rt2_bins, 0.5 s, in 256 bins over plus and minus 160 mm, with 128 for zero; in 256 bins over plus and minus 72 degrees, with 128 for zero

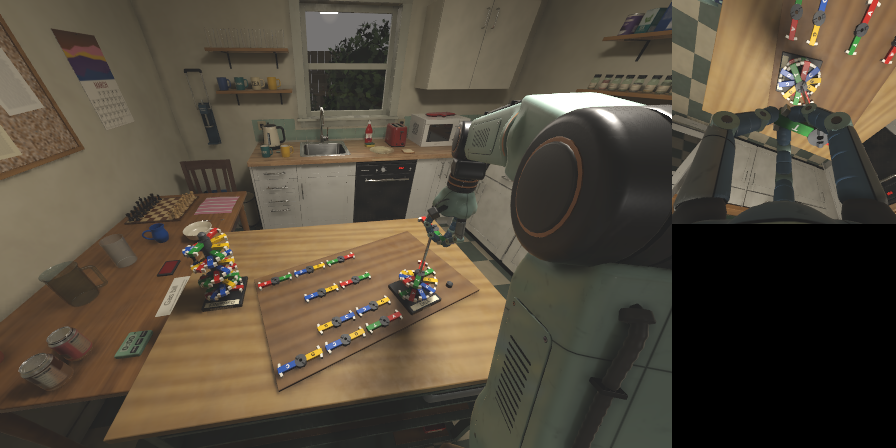R 352 -279 1204, 0 -1 -100, 95 -31 0, 13, tips 0 -15 144, 12 7 144, -13 8 144. Base. Head -25 35. Camera 50 173 1573, 75 -35 -57, -42 -91 0

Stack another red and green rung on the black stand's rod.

0 128 128 111 128 128 128 255 128 128 128 128 128 128 128 128 128 128 128 128 128 128
